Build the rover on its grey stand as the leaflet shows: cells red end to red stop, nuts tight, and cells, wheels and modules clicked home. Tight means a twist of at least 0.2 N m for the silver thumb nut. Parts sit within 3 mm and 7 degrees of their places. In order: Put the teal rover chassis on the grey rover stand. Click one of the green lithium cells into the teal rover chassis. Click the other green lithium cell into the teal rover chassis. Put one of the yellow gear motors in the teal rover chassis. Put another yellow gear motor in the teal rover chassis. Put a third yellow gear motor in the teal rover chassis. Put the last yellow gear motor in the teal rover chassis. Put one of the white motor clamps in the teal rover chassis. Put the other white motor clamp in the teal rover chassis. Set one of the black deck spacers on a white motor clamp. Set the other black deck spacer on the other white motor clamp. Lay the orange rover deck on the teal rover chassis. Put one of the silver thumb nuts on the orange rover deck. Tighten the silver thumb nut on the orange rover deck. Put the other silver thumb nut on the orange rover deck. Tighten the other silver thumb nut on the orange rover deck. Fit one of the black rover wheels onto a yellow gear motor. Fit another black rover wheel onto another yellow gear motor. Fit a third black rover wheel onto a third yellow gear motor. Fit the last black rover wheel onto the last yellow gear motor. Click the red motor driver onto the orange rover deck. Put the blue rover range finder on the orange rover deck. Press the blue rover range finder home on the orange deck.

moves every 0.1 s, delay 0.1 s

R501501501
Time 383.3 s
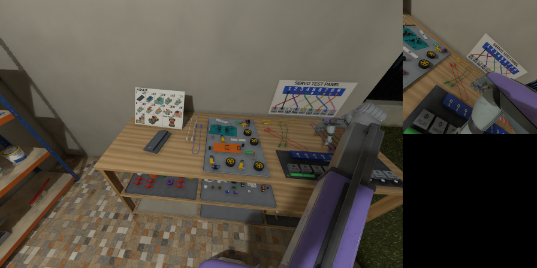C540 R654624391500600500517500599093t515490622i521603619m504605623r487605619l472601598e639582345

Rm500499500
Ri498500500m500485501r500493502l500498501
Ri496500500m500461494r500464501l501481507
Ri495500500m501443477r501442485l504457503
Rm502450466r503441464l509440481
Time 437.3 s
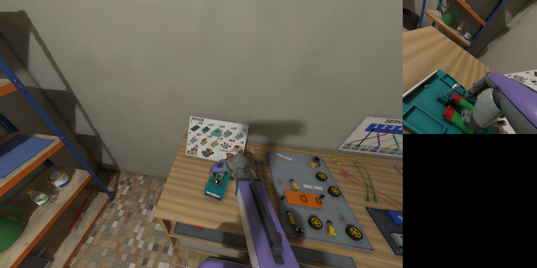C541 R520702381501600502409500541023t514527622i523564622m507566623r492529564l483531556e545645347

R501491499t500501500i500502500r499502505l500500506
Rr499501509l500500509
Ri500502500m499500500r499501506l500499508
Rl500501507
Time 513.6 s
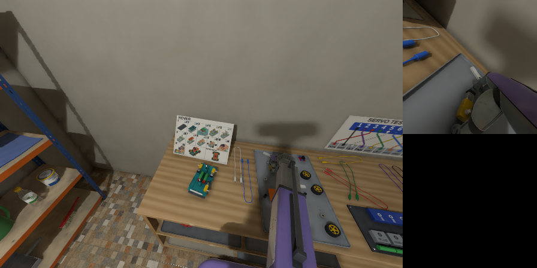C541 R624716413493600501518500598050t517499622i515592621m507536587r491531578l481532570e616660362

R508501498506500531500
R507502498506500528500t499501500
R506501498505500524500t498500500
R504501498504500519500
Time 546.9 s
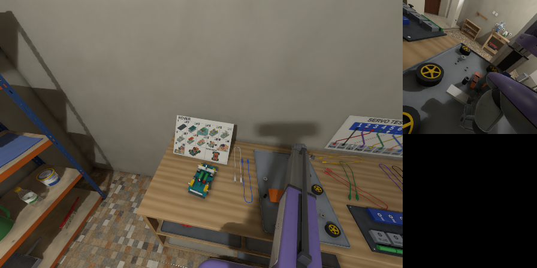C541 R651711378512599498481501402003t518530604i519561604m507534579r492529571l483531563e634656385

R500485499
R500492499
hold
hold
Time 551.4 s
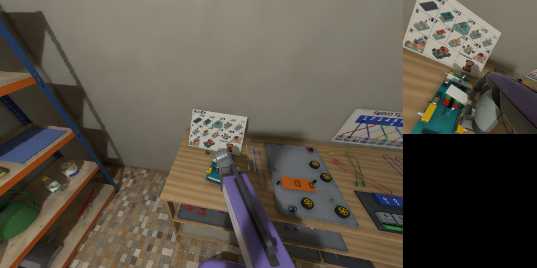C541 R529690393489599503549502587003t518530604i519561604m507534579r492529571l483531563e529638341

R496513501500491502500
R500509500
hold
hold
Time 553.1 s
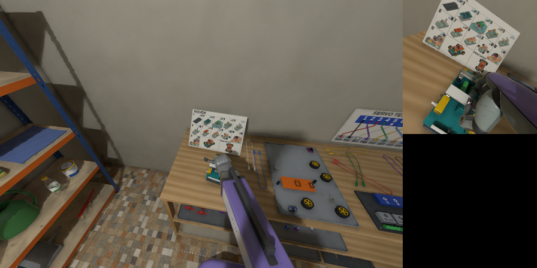C541 R527701393487599502540504591003t518530604i519561604m507534579r492529571l483531563e530645341

R501505499
R501505499
R501505500
R500505500
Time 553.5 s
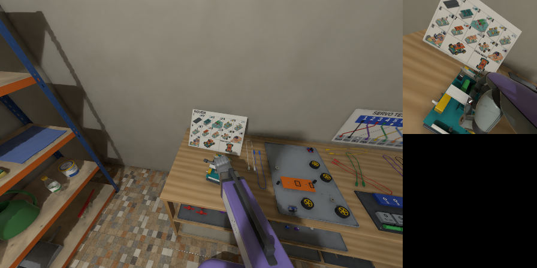C541 R527703393487599502540504591003t518530604i519561604m507534579r492529571l483531563e530647341

R501506499
R501506499
R501505499
R501505499
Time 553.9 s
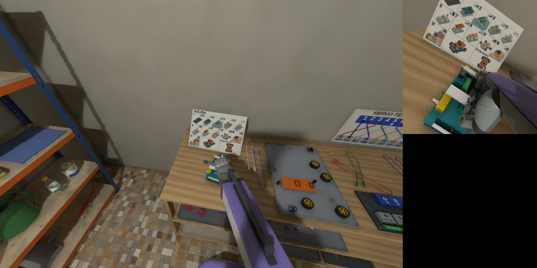C541 R527706393486599502540504591003t518530604i519561604m507534579r492529571l483531563e530649341

R501505499
R501504500
R501503500
R501502499
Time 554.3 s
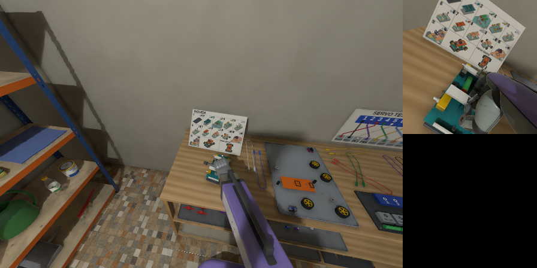C541 R527708393487599502540504591003t518530604i519561604m507534579r492529571l483531563e530651341

R501502499
R501502499
R501503500
R501502500
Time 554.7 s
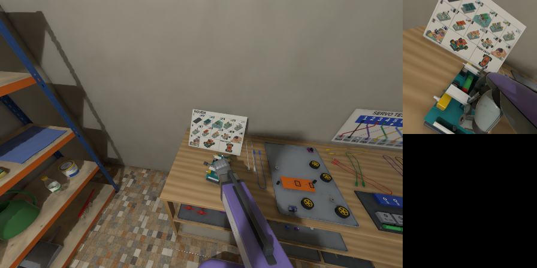C541 R527709393487599502540504591003t518530604i519561604m507534579r492529571l483531563e530652341

R501502500
R501502499
hold
R501501500
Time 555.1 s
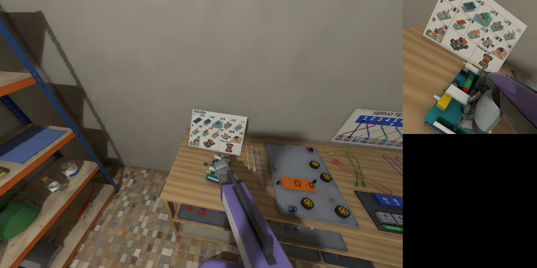C541 R527710393487599502540504591003t518530604i519561604m507534579r492529571l483531563e530653341

hold
hold
R501499500
hold
hold
Rt499501499
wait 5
R501500499i500499500r500500499
R500500499t500499500i500501500r500500501
Rr499500500
Rt500498500i500501500r500500499
Ri500501500r500500499
Rt500497500i500503500
Rt499494501i499508501m500500502r500500501l500500502
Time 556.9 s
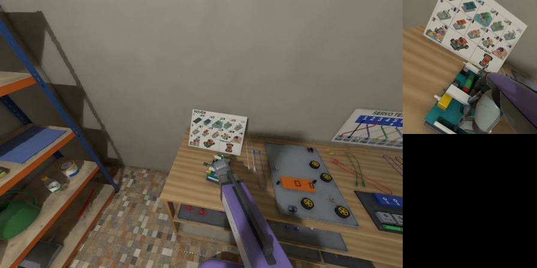C541 R527710393487599502540504591006t518528604i519563604m507534579r492530572l483531563e530653341

Rt499496501m500501505r500501503l500500504
Rm500502506l500500504
Rt500501500i499502500m499502505r499501503l500500504
Rr499501503
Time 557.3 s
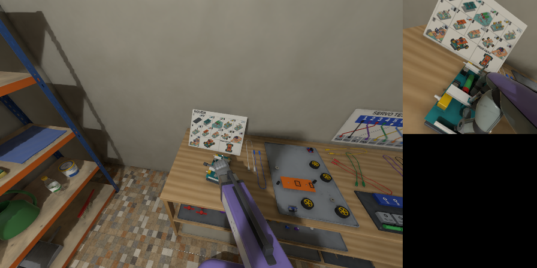C541 R527710393487599502540504591015t517523605i518571605m507535584r492530575l483531567e530653341

Rl500501502
Rm500500501l500501502
R501498499
R501488500l500501502
R501476500
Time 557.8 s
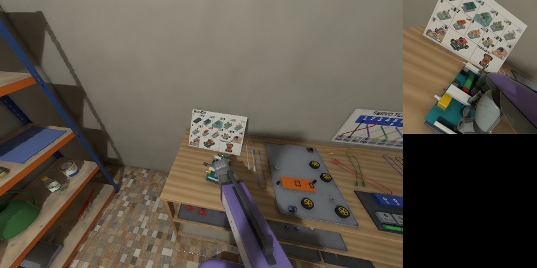C541 R527708393487599502540504591015t517524604i517571605m506536586r491531578l482532570e530652341

R501469500
R502470500
R501476500
R501483500
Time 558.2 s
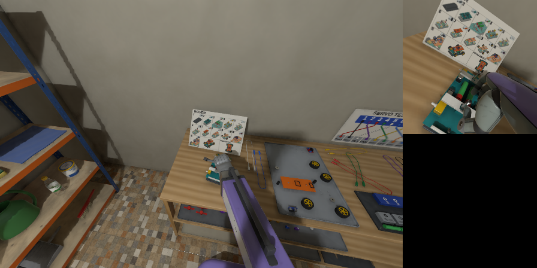C541 R527697394487599502540504591015t517524604i517571605m506536586r491532578l482532570e530642341

R501491500
hold
R501499499
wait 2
Ri500501501
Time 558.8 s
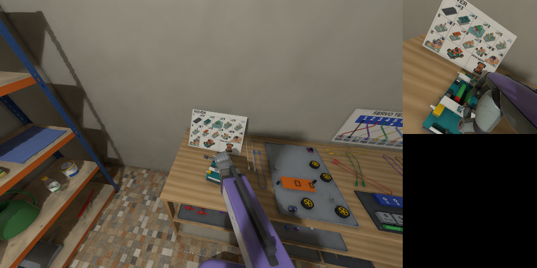C541 R527695393487599502540504591015t517524604i517571605m506536586r491532578l482532570e530641341

Rt501495506i500507508m499505508
Rt501485513i500518513m498523527
Rt499474516i502526512m499545535
Rt496472511i506523505m501554525
Rt498481504m502546509
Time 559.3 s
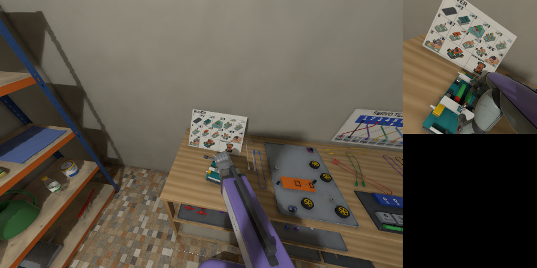C541 R527695394487599502540504591063t517504620i518595620m504569619r491532578l482532570e530641341

Ri504505499m502527500
Rt500497499
Rt499499500
R503495499t499504500i500497501m500495500
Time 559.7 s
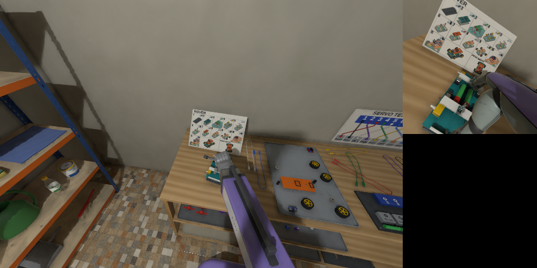C541 R527695394487599502540504591093t515490622i523604619m507605623r491532578l482532570e530641341

R507486499500499500500t500507500i500494502m500491500
R518480497499498499500t500510500i500492502m500489500
R537482494499498498500t500510500i500491502m500489500
R553490492500497498500t500511500i500491502m500489500
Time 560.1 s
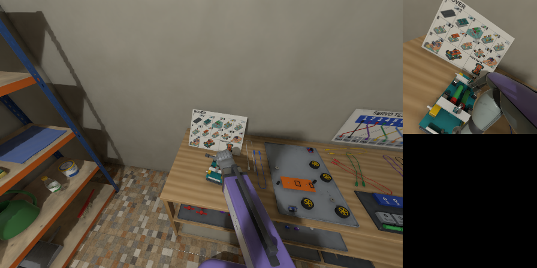C541 R532690393487599501539504592082t515499622i523596621m507595623r491532578l482532570e536636340

R562497494500497498500t500511500i500492501m500489500
R567502495500497497500t500510500i500492501m500489500
R567505494500497497500t500507500i500491500m500489500
R566506491500498497500t500506500i500490500m500489500
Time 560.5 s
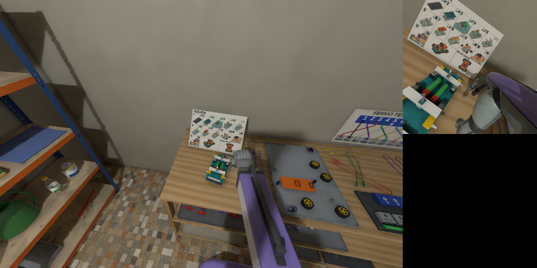C541 R557689391490600500535503594056t515512622i523585623m506581623r491532578l482532570e556636338

R566507488500498497500t500505500i500489500m500495500
R566508485500498497500t500506500i500490500m500495500
R564509483500497497500t500507500i500495500
R563509483500497497500t500507500i500497500
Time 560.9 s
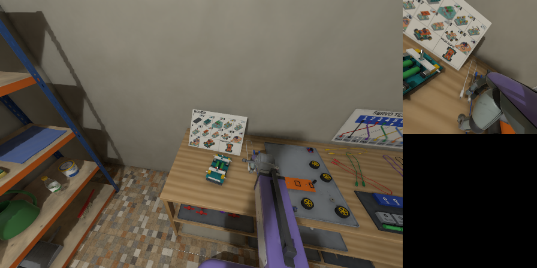C541 R583692385493600500531502595038t515519622i523572623m506572623r491532578l482532570e577639333

R565511485500497497500t500500499i500498500m500498500r500499498l501500499
R563513488500498497500t500499500i500499500m500499500r500500499l500500501
R559515489500498497500t500502500m500500501l500500501
R550517491500498497500t500505500i500498500m500499500r500500499l501500500
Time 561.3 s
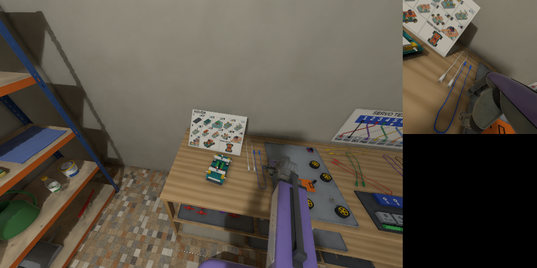C541 R609697380496600500528501596033t515521622i523570623m506569623r491531578l482532570e597643330

R538519493500498497500t500501500i501500500m500501500r500499500l501501501
R525520495t500501500r500499500
R512517497i500501500m500501500
R504513499500500499500r500500499
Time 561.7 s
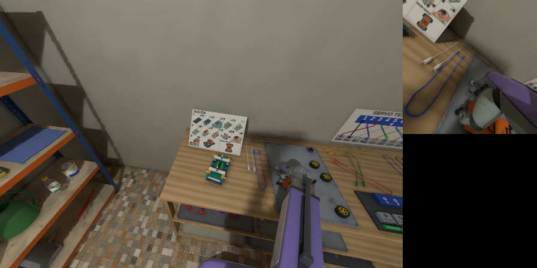C541 R623705377499600500525500597031t515524622i524570623m506570623r491531579l482532570e606650329

hold
hold
hold
hold
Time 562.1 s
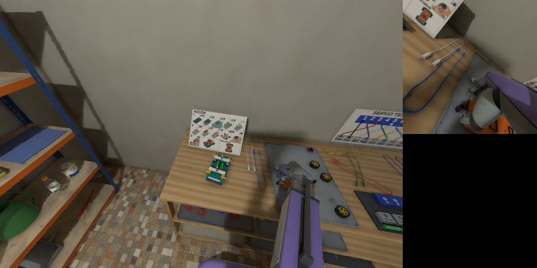C541 R623708377500600500525500597031t515525622i524570623m506570623r491531579l482532571e606651329

hold
R501508498
R501517497
R501520498
R500518499
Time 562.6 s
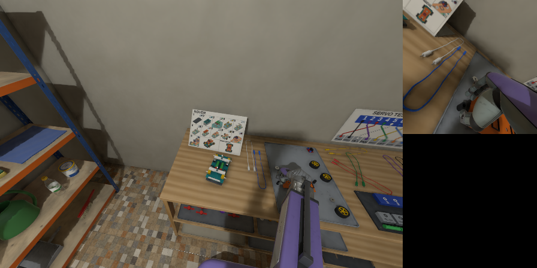C541 R623712377500600500525500597030t515525622i524570623m506570623r491531579l482532571e606656329

R500511499
hold
hold
Rt500502500i500499500m500498500
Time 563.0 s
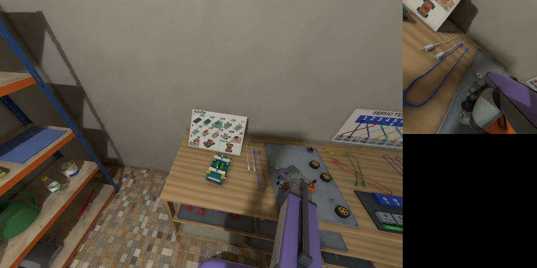C541 R624716377500600500525500597030t515525622i524570623m506570623r491531579l482532571e607658329

Rt500505500i500495500m500495500
Rm500495500
Rt500505500i500495500m500495500
Rt500504500i500495500m500495500
Rt500504500i500495499m500495500
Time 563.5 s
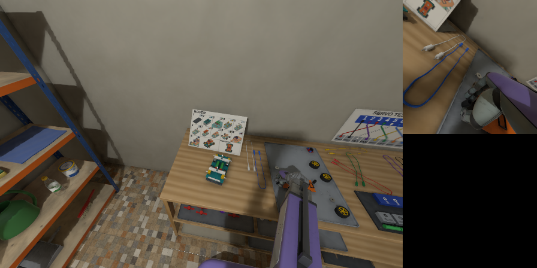C541 R623716377500600500525500597019t515531622i524565623m506564623r491531579l482532571e607658329

Rt500504500i500495499m500495500
Rt500504500m500496500
Rt499500500i500499500
Rt500501499i500503500
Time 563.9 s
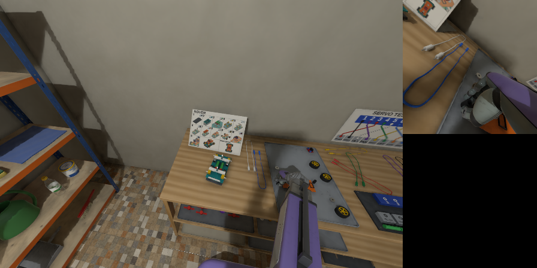C541 R624716377500600500525500597011t515533622i524560622m506559623r491531579l482532571e607658329

Rt500507497i499500500m500496498r500500498l500500499
Rt501513495i499497499m499494497r500499496l501499496
Rt500508498i500498500m499496498r500499496l502499496
Rt500507498i500497499m500496498r500499496l502500496
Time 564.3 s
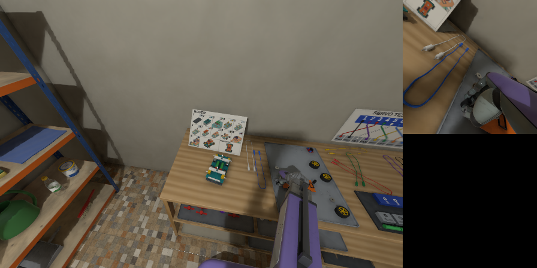C541 R623716377500600500525500597008t516537621i524562623m506557622r491531576l482532567e607658329

Rt500507498i499495499m500496498r500499496l502500496
Rt500508497m500495498r500499496l501499496
Ri499495499r500499496l501499496
Rt500509497r500499496l500499496
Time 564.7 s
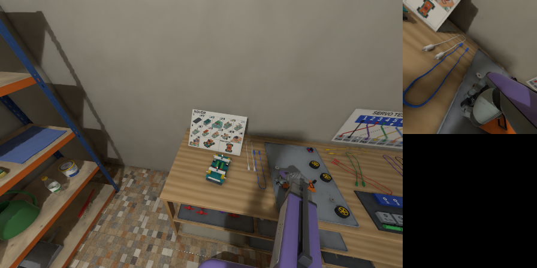C541 R623716377500600500525500597008t516537621i523561623m506557622r492529572l484531562e607658329

R495494501500499500500i499494499r500499496l500500497
R486484502500497500500r500499496l500500497
R472476504500495500500t501510496r500500496
R455475506501492501500m500495498r500500496
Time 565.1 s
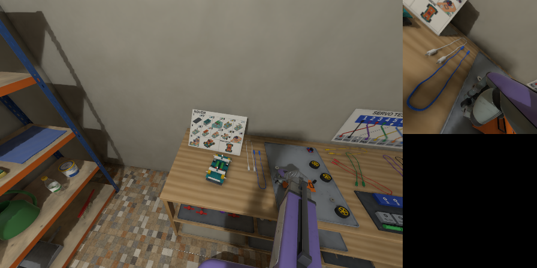C541 R618711378500600500522500598007t515536621i523561622m506557622r492528567l483531558e602654329

R444477508501490501500t501511496
R439478509501489501500t501512495i499494498m500494497r500500497
R438478509500489501500
R438477509500488501500i499493498
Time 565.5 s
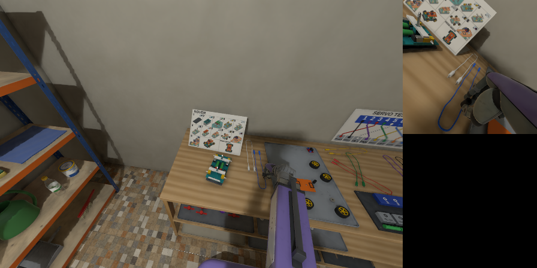C541 R594701382500600501507499600007t516537621i523561622m506557622r492528565l483531557e586646331

R439477511501489501500m499495498
R439477513501489501500
R440478514501489501500
R439478513501488502500
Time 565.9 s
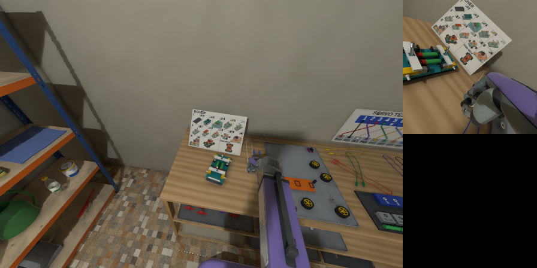C541 R570692387500600501492499600007t516537621i524561622m506557622r492528565l483531557e570639334

R439479510501488502500
R438479507500489502500
R439482505500489502500
R442486506501489502500
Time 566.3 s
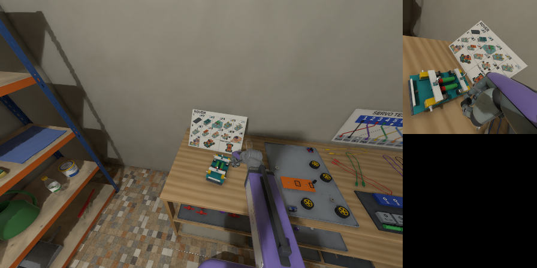C541 R545684390498600501476499597007t516537621i524561622m505557622r492528565l483531557e554633338

R450493506501489502500t500511497
R460501506501491501500
R473508504500493501500
R487511502500496501500
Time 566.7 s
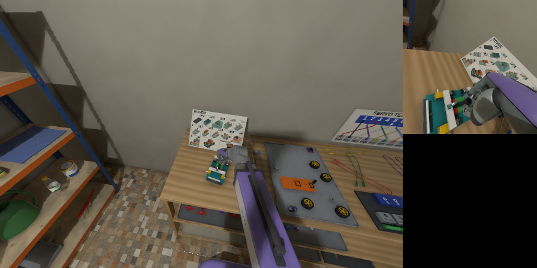C541 R528684392498600501464498593007t515537622i524561622m505557622r492528565l483531557e543633342

R497510500500498501500
hold
hold
hold
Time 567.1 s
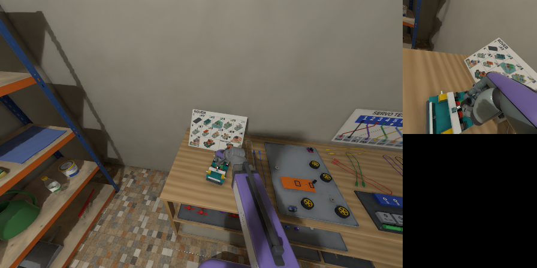C541 R527687392497600501463498593007t515537622i524561622m505557622r492528565l483531557e543635342

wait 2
R501500499500500501500
R501503500
R500505500
R500504500
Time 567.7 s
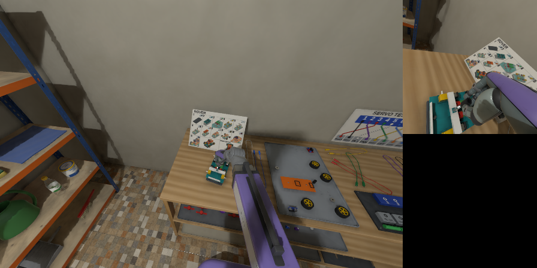C541 R527688393496600501463497593007t515537622i524561622m505557622r492528565l483531557e543636343

R501503499t501511495i498492498
R501503499
R501504499
R501504499
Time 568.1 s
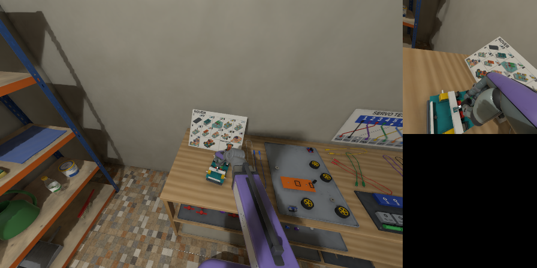C541 R527690393496600501463497593007t515537621i523561622m505557622r492528565l483531557e543638343

R501504499
R501505500
R500505500
R500505499
